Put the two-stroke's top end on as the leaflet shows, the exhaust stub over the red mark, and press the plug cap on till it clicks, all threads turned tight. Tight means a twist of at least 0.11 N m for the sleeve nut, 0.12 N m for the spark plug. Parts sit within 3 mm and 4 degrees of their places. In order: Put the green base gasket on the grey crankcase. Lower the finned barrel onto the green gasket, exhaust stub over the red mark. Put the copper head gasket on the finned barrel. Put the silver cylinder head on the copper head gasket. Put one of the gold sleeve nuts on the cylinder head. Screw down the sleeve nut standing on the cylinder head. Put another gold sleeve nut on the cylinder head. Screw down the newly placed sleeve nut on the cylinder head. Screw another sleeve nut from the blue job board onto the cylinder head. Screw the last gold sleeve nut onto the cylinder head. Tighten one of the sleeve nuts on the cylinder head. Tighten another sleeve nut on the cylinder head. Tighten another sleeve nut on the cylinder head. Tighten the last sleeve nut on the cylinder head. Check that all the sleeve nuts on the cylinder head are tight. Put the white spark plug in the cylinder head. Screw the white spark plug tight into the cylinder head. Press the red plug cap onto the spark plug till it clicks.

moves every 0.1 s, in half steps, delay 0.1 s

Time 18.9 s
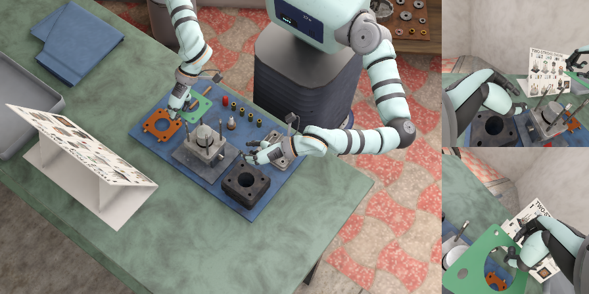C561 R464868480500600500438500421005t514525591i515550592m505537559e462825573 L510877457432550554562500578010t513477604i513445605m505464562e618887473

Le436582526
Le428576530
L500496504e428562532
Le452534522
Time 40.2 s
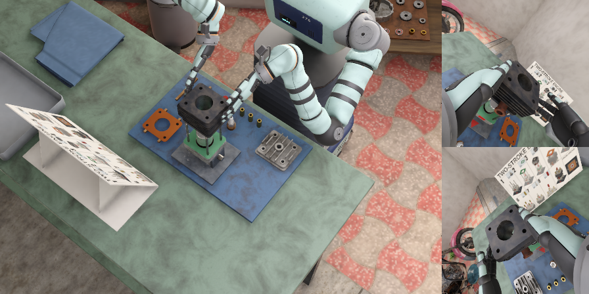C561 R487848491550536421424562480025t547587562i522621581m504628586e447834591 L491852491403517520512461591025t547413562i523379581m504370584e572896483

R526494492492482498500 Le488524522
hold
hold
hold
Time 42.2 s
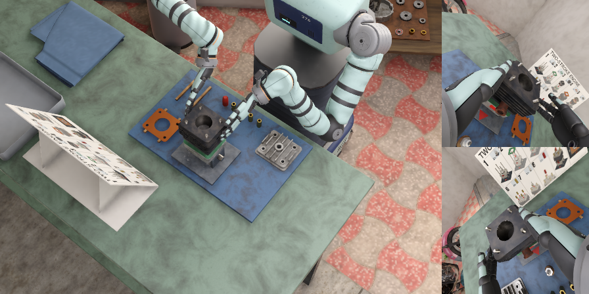C561 R485876491550536421424562480024t547587562i523620582m504628586e443848592 L490880491403516520512458590025t547413562i523380582m505371585e580921500

R530510490 L482510526m501528521e512502496
R530506488 L484508526i499524517e512500494
R530502488 L484506526
R530500488m503474519 L482502526
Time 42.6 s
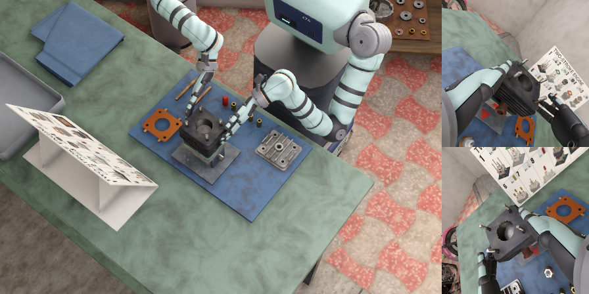C561 R485880491550536421424562480024t547587562i523620582m504628586e442852592 L490884491403516520512458590024t547413562i523380582m504371586e584924502

R532498488i501476518 L482498526
R530494488 L482496526504518506500
R530492488 Li498523516m500528520
Ri500480515m501479516 Li498519514m499523517
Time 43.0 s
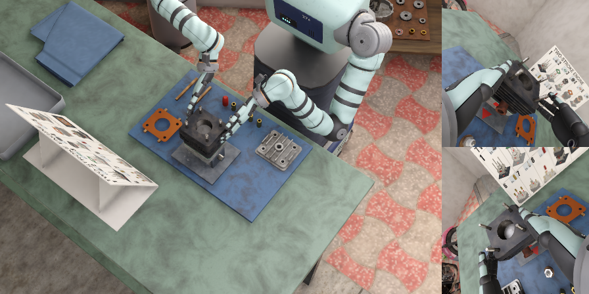C561 R486880491550536421424562480023t547587562i524619583m506627588e442852591 L491884492403516520512459590022t547413562i524382584m506373588e584924502

Ri499484513m499483514 Li498516512m498519515
Ri499488510m498488511 Li498509508m497513511
R516506484i499492508m498492508 L480502512i498507507m497509508
R504506494i498495505m498495505 L490502502i498504504m497505505
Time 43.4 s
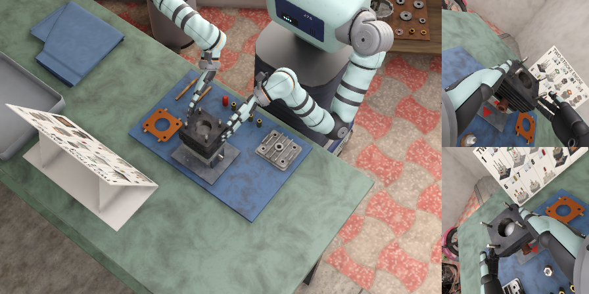C561 R487879492550536421423561479025t547587562i524620581m505629586e442852591 L491884493403516520512459590024t547413562i523381583m505372586e584924502

R490504504i498496504m499497504 L504500490i499502502m498504504
R480502514i499497503m499498502 L518498482i499501501m498502503
R472494528i499500500m499500500 L534494476i500499499m499500500
R464482546496496494500i500502498m500500499 L554480474500508500500i500497498m500498498
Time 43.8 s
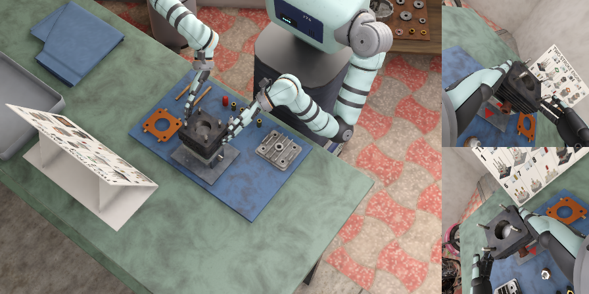C561 R483881494554533423426562475022t547587562i522617584m504626589e441854595 L494884490404514525517457589022t547413562i522382584m503373589e587924500

R462470558496500494500i500503497m500503496 L566468474498506498500m500498497e552480462
R464464560496500496500m500504495 L566466478498506498500
R470468552496502496500 L558468480498504496500i500500499
R478476534498502496500 L540476484498502496500i500499499
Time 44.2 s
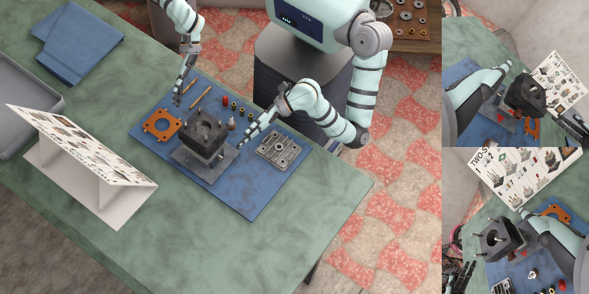C561 R474874506555529422428564473023t547587562i522620581m503626590e438852612 L507879484406516529520458589024t547413562i522380582m503374589e598921493

R486486520 L524484490i500500499
L510492498500502500500
hold
Rm500499500 L502496502
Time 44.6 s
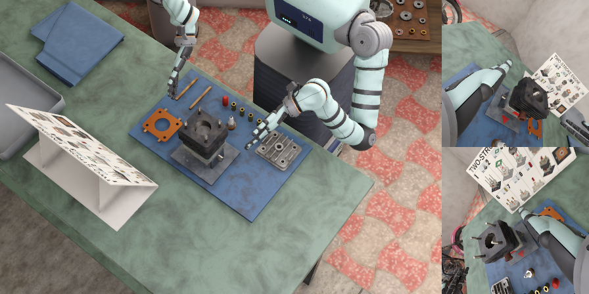C561 R472872509555528421429565473024t547587562i522621581m503626589e438850619 L512876482406517530521458588023t547413562i523380581m503374589e603918490

Rm500503496
hold
hold
L502498500
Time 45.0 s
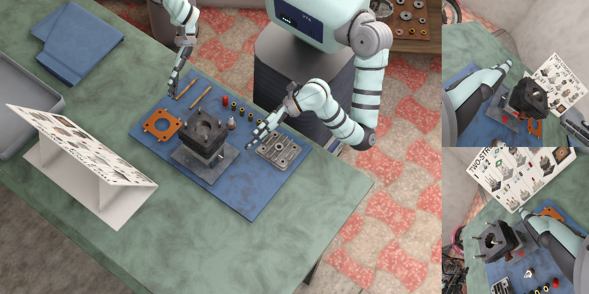C561 R472872509555528421429565473024t547587562i522621581m503626589e438850619 L512876482406517530521458588023t547413562i523380581m503374589e603918490

R504496500 L504498500
Rm500499500
hold
Rm500503496
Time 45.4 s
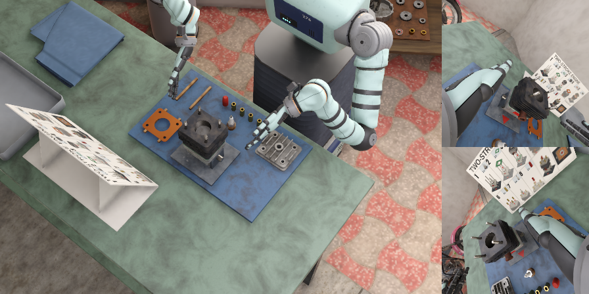C561 R472872509555528421429565473023t547587562i522621581m503625591e438850618 L512876482406517530521458588023t547413562i523380581m503374589e603918490

Lm500499499
Lt506504502i499502503
Lt518523514i498511512m500507506
Lt515548529i497519517m500521513
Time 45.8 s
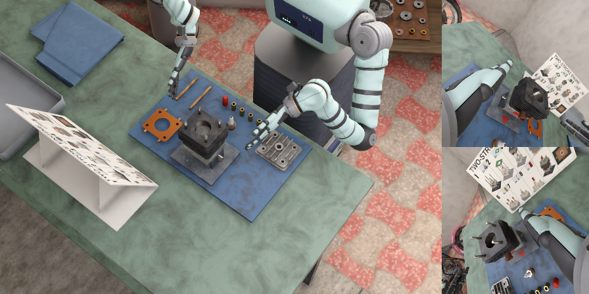C561 R472872509555528421429565473024t547587562i522621581m503626589e438850618 L512876482406517530521458588027t554418566i522382585m503375590e603918490

Rm500499500 Lt491569538i496526519m500532515
Rm500503496 Lt452577528i497519511m500528509
Lt455554515i498513507m500517504
Lt466530501
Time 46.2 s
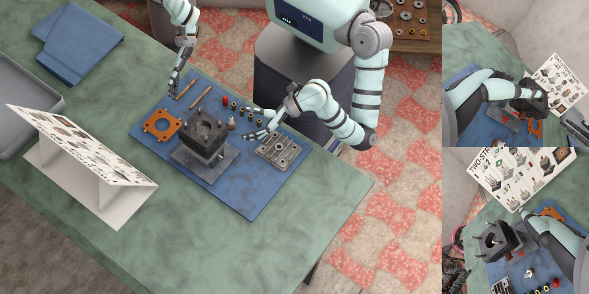C561 R472872509555528421429565473023t547587562i522621581m503625590e438850618 L512876482406517530521458588071t536490606i518407602m503406605e603918490

Lt486513497
Lt493506498
Rt503499501i500499502m501500500
Rt516484510i497492509m500483511
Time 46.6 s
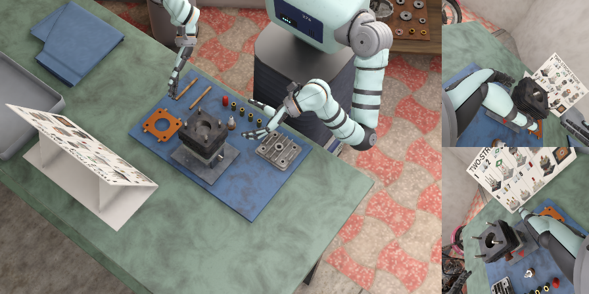C561 R472872509555528421429565473024t547587563i522621581m503626589e438850618 L512876482406517530521458588081t513510603i518411604m503410605e603918490

Rt518460525i493481516m500441514
Rt500436537i492473519m501417486
Rt464424533i494477513m502433462
Rt454438519i497485507m502468461
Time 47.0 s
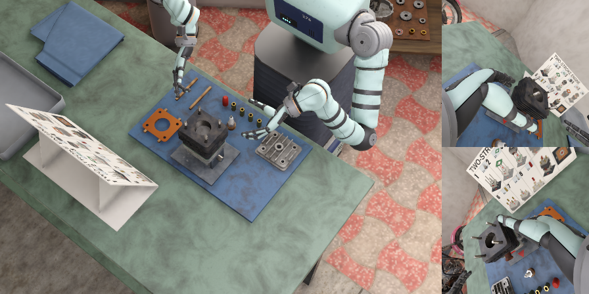C561 R472872509555528421429565473029t554528600i514596601m504544583e438850618 L512876482406517530521458588081t513510603i518411604m503410605e603918490

Rm501493480
Rt483482497m500499493
Rt491492498
R500498502t493503500i499493501 Lt500497501i500503501m500504500
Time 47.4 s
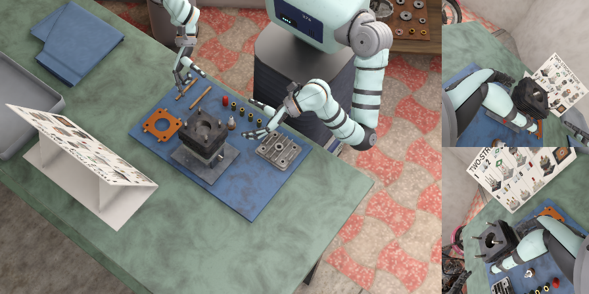C561 R472872509555528421429565473058t519492604i513589604m505537563e438850618 L512876482406517530521458588081t513510603i518411604m503410605e603918490

R492498504502496504500t495509498i499486494 L506496500496504500500
R482496504504492510500t498513494i500483488 L512496500490510500500i500503501
R468496506508488518500t499512488i500487488 L520498498484516498500
R458500508510484522500t500510488i501490493 L528498496480522498500
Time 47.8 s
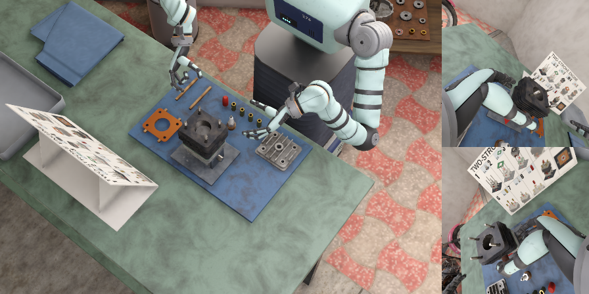C561 R467873510557535426426561471036t513504599i513570594m505537563e439849620 L514877482409520535527464589081t513508604i517414605m503414605e607918489

R454502508512480526500t500511492i501491498 L530498496478524498500
R452502506514480528500t501511496i501497499 L530498496476526498500
R454506504514480528500t500507499i500498500 L530500496476528498500
R458512502512480530500t500501499i501495499m500500499 L532500498476528498500e526498502
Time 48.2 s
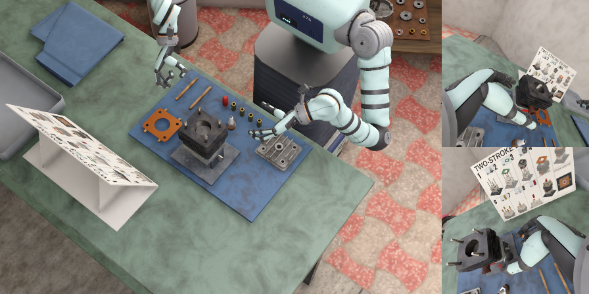C561 R457875511559553439420548465021t514516591i514563592m505537563e439847620 L521877481418529549544480587081t513508604i517414605m503414605e616916489

R464518498512480530500t500498500i500498500m500500499 L532498498476526500500
R470524496514480528500t500501500i500499500m500499500 L530498498476526500500
R476528492514480528500t500500499i500499500m500500501 L530498498476528498500
R480534488514480530500t500505499i501494498m500500499 L530498496476528498500
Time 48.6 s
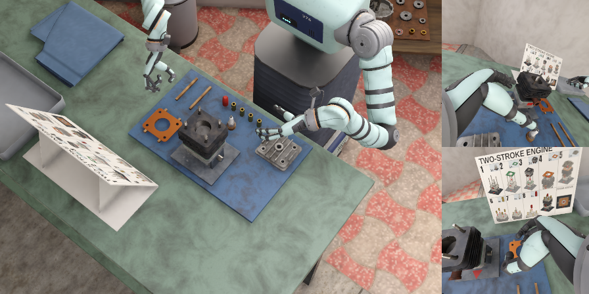C561 R449881511554571454417534456019t513516590i514560591m505536562e439847616 L528878481429540558562495579081t513508604i517414605m503414605e621915489

R486540486512480530500t500501500i500501500m500501500 L530498498474526498500
R488542484512480528500i500502501 L530498500474526498500e506490494
R488544484514480528500m500500501 L530498498476528498500e502490492
R488544484514480528500i500501500 L528498500476528498500e504488490
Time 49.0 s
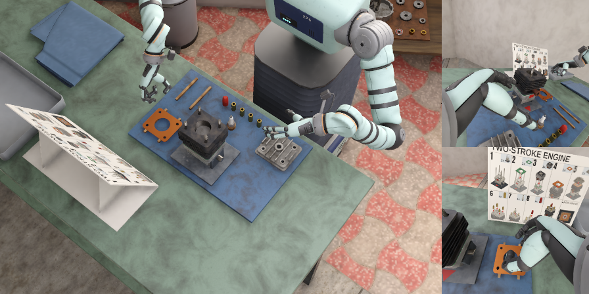C561 R445892507542586471419521445018t513518590i514560592m505537562e439848608 L535878480443553563577508564081t513508604i517414605m503414605e624913487

R488546484512480528500 L524502500476526498500e504486490
R490546484512480528500 L522504500476526498500e500486492
R490544484512480528500 L518506502476528498500e496488492
R488544486512482528500 L514510502476528498500e494490490
